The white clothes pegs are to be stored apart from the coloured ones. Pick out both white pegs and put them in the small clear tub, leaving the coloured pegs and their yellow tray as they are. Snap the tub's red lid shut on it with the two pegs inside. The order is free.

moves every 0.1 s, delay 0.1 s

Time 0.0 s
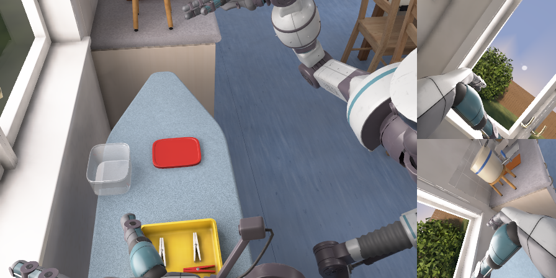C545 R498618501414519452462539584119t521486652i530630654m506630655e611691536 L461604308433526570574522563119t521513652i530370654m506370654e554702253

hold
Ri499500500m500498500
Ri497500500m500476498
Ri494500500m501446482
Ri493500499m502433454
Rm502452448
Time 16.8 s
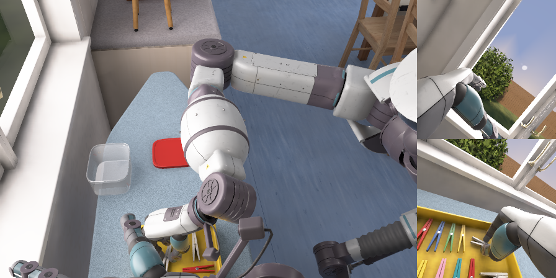C545 R480688349495600496404497528000t521543653i524571655m509555588e508636458 L461604308433526570574522563119t521513652i530370654m506370654e554702253

R501478500501497501500
R499474500502493503500
R501478500503487505500
R501477499504483506500
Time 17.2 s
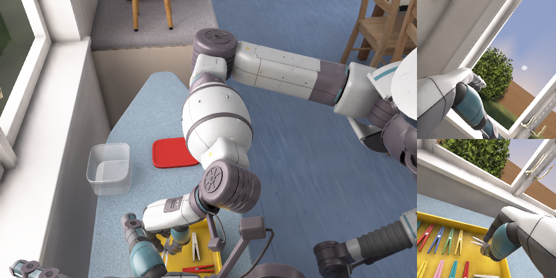C545 R481679349493600498403494522000t521543653i524571655m509555588e509628459 L462604308433526570574522563119t521514652i530370654m506370654e554702253

R502478499505481507500e506484514
R500478501505481507500e508483516 Le498500500
R499479504505481507500e509487521
R494478509504482507500e509496527
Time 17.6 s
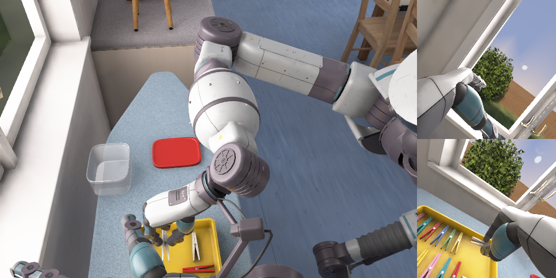C545 R481672349485599501401485499000t521543653i524571655m509555588e511623464 L461605308433526570575521563119t521514652i530370654m506370654e553702253

R492486516504482507500e511505532
R483490525504482507500
R476494534504482507500
R472499542504482506500
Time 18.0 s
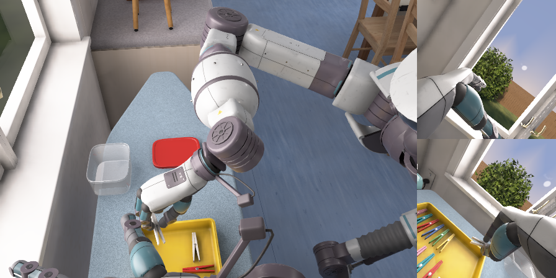C545 R475665356474596503408476470000t521543653i524571655m509555588e516622476 L461604308433526570574522563119t521514652i530370654m506370654e554702253

R469502547504483506500e531513557
R466504550503485506500e534514556
R465505550503485506500e535512551
R466505550503485505500
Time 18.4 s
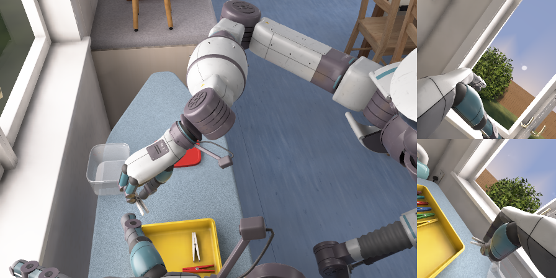C545 R465665372466594502418472450000t521543653i524571655m509555588e528627498 L462604308433526570574522563119t521514652i530370654m506370654e554702253

R466504550504485505500
R466504550504485506500e531509534
R466504550503485506500e529507529
R469503545503486505500e524505523
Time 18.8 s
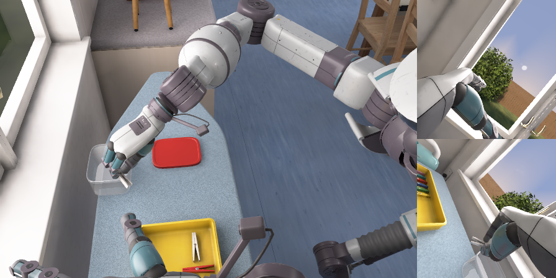C545 R450667394458591499435469431000t521543653i524571655m509555588e541631513 L462604308433526570575522563119t521514652i530370654m506370654e554702253

R474503538503488504500e518504517
R482503526502492503500e512502511
R490501513
hold
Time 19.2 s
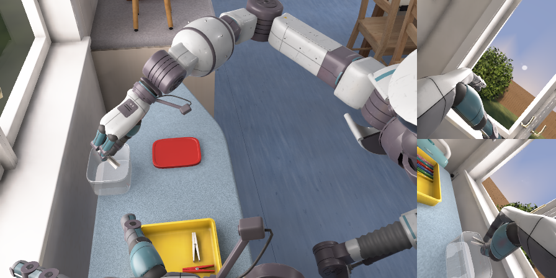C545 R441668408454589495447468421000t521543653i524571655m509555588e549633520 L461604308433526570574522563119t521514652i530370654m506370654e553702253

hold
hold
hold
R500500500
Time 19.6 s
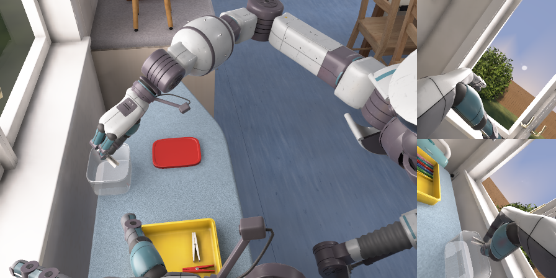C545 R440668408454589495447468421000t521543653i524571655m509555588e549633520 L462604308433526570574522563119t521514652i530370654m506370654e553702253

R498504500499500497500
R495510500497499490500
R492516500496498485500
R490518500495498482500
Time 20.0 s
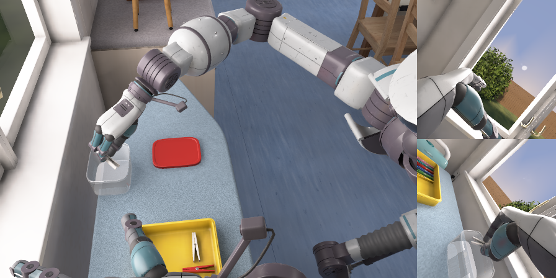C545 R440670408462592493445471422000t521543653i524571655m509555588e548633520 L462604308433526570574522563119t521514652i530370654m506370654e553702253

R490519500495499482500
R491519500495499483500
R494522500496499488500e490506491
R497526500497499494500
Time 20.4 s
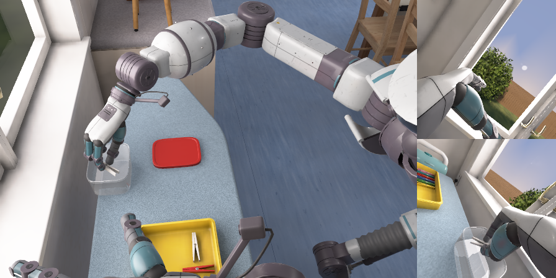C545 R437678408484598485441479422000t521543653i524571655m509555588e542635515 L462604308433526570574522563119t521514652i530370654m506370654e553702253

R499527500t501504499m500500499
R500524501500500500500
R500515500
hold
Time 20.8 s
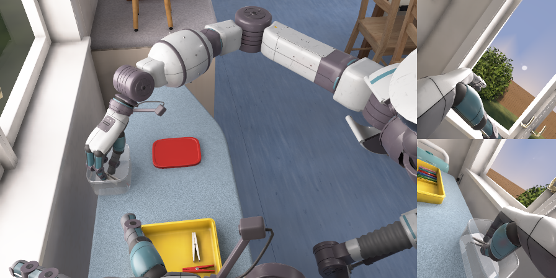C545 R437688408487598483440479422000t521543653i524571655m509555587e541639514 L461604308433526570574522563119t521514652i530370654m506370654e553702253

hold
hold
hold
Rt500503499i500498499
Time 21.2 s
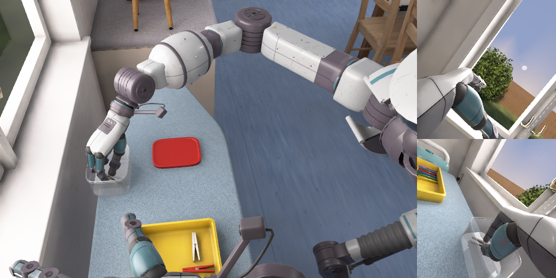C545 R437689408487598483440479422000t521543653i524572655m509555587e541640514 L462604308433526570574522563119t521514652i530370654m506370654e553702253

Rt500501500i500499500
Rt500499500i500501500
hold
Rt500499500i500501500
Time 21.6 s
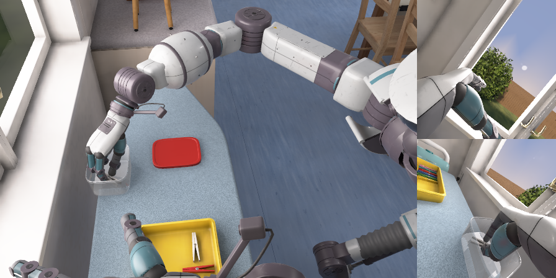C545 R437689408487598483440479422001t521542653i524572655m509555587e541640514 L462604308433526570574522563119t521514652i530370654m506370654e553702253

Rt500499500i500501500
Rt500496500i499505500m500500502
Ri499505500m500499504
Rm500499504
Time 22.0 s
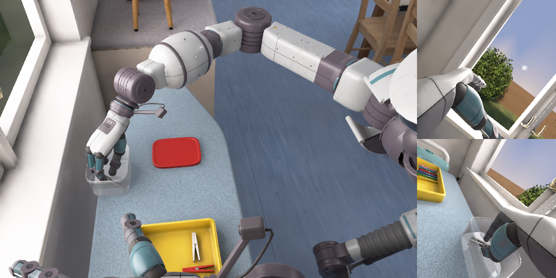C545 R437689408487598483440479422005t521540653i524575655m509555588e541640514 L461604308433526570574522563119t521514652i530370654m506370654e553702253

Ri500502500m500500503
R500498500m500501502
R500486500m500501502
R500472500500501500500e500487499
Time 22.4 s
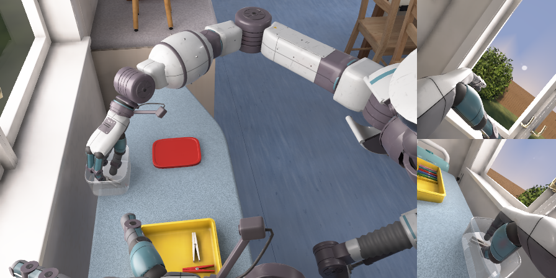C545 R437688408487598483440479422008t521538653i524578655m509554592e541640514 L461604308433526570574522563119t521514652i530370654m506370654e553702253

R500463500499505500500e502484501
R501462500497510500500e505481503
R503469499496515499500
R506472496495517500500
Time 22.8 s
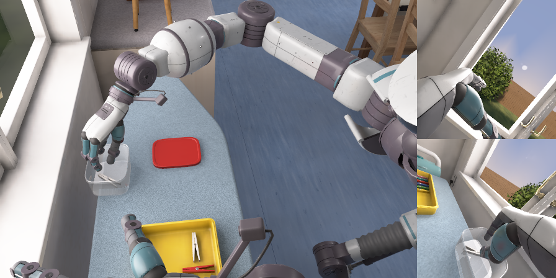C545 R437675408486597482433477429008t521538653i524578655m509555593e542634515 L461604308433526570574521563119t521514652i530370654m506370654e553702253

R520484487495518500500
R531490478495518500500
R542498471496517500500
R547502468496516500500e501496500
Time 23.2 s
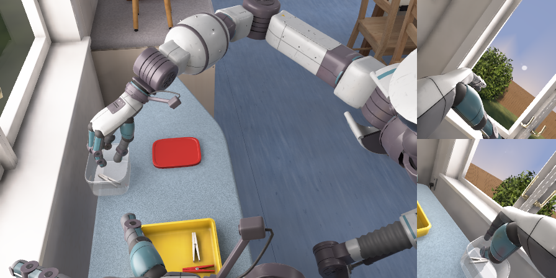C545 R445668401481596480418474449008t521538653i524578655m509555593e546629517 L462604308433526570574522563119t521514652i530370654m506370654e553702253

R549504466496515500500e496496496 L500500500
R549504465496514499500e490498491
R549504465496514499500e484499485
R549505465496514499500e479497478
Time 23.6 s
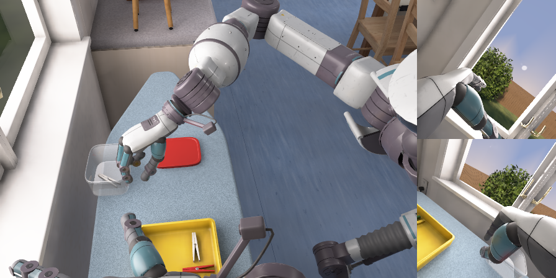C545 R464669388477595479410471468008t521538653i524578655m509555593e545628516 L462604308433526570574522563119t521514652i530370654m506370654e553702253

R549505465496514500500e475492472
R549505465497514499500
R547504466497513499500
R545505467497513499500
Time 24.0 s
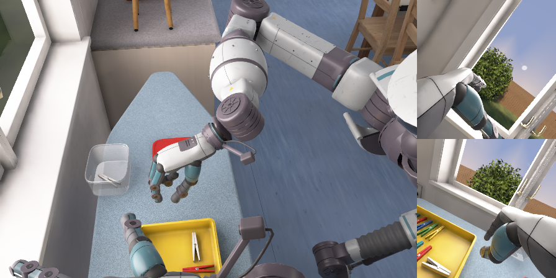C545 R483671374473594479405470488008t521538653i524578655m509555593e535626506 L462604308433526570574522563119t521514652i530370654m506370654e553702253

R538505473498511499500e470490456
R529503479499508499500
R516502488500505499500
hold
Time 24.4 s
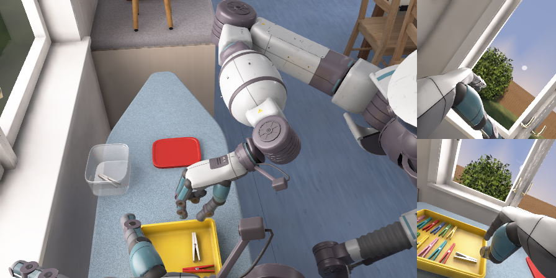C545 R497672364470593479405470502008t521538653i524578655m509555593e523623490 L461604308433526570574522563119t521514652i530370654m506370654e553702253

L500500501
hold
hold
R498506493504500493500e496494490 Le504499501
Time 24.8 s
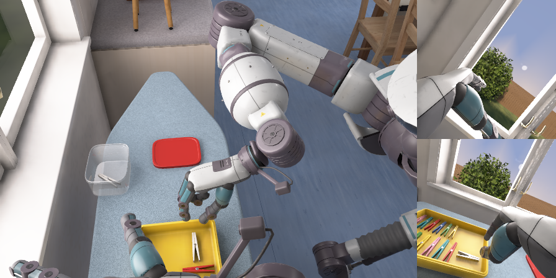C545 R497672363470593480405470503008t521538653i524578655m509555593e522623487 L462604308433526570574522563119t521514652i530370654m506370654e553702253

R497512487508500486500e491491479 L500500500e504499502
R496516483510500483500e487491472 Le503499500
R497519485510500483500
R497522489507500488500
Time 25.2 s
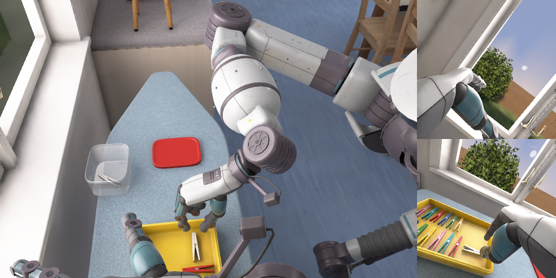C545 R497678359487599489401487501008t521538653i524578655m509555593e518620481 L462604308433526570574522563119t521514652i530370654m506370654e554702253

R498525493504500493500
R500525497502500497500e494512492
R500520499e497508496 Le500500501
R500515500e499505499
